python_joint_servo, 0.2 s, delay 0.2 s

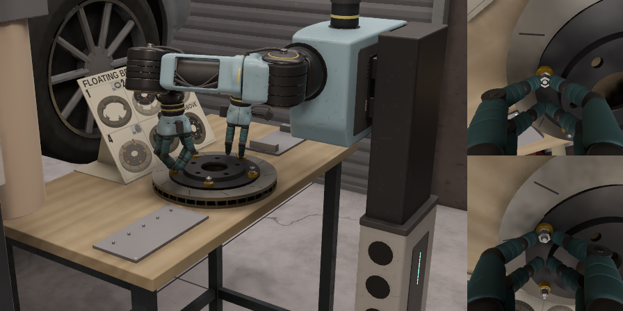R joints 71 42 -87 119 -112 84 139, 399 -97 913, 9 6 -99, -47 88 1, 15, tips 18 -15 131, 19 15 131, -19 9 128, -19 -9 128. L joints 93 25 -108 92 95 -77 125, 460 86 917, -8 5 -100, -50 -87 0, 6, tips 19 11 130, 19 -12 130, -19 -4 128, -19 6 128. Torso joints 736. Base. Camera -565 1375 1546, 52 -78 -35, -84 -55 0
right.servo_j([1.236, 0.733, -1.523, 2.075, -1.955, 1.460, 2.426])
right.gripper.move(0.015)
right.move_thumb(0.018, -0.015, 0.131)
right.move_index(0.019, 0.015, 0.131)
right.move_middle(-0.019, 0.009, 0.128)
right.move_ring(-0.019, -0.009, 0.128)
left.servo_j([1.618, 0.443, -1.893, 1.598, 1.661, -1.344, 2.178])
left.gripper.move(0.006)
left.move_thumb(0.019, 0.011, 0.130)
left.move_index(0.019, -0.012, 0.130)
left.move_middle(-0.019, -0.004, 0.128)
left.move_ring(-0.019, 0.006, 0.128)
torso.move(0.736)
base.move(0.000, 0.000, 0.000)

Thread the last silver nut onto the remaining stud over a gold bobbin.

right.servo_j([1.308, 0.730, -1.489, 2.120, -1.848, 1.499, 2.144])
right.gripper.move(0.019)
right.move_thumb(0.019, -0.018, 0.131)
right.move_index(0.019, 0.018, 0.131)
right.move_middle(-0.019, 0.017, 0.131)
right.move_ring(-0.019, -0.017, 0.130)
left.servo_j([1.628, 0.442, -1.902, 1.613, 1.568, -1.350, 1.233])
left.gripper.move(0.000)
left.move_thumb(0.019, -0.007, 0.121)
left.move_index(0.019, 0.018, 0.111)
left.move_middle(-0.019, 0.018, 0.114)
left.move_ring(-0.019, -0.017, 0.114)
torso.move(0.735)
